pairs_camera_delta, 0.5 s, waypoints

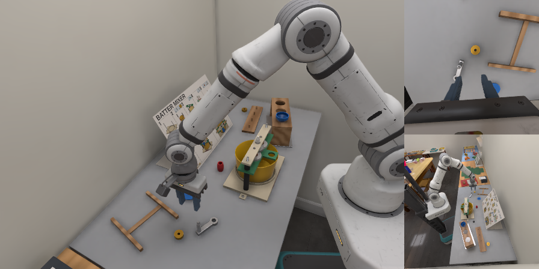R -39 208 775, 7 80 60, -87 -25 43, 42. Base. Camera 741, -7 -80 -60

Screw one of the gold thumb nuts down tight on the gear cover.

position x=-35 y=+82 z=+11 rotation rx=-0.4 ry=-0.8 rz=-0.6 | base forward=+0 left=+0 turn_left=+0.0
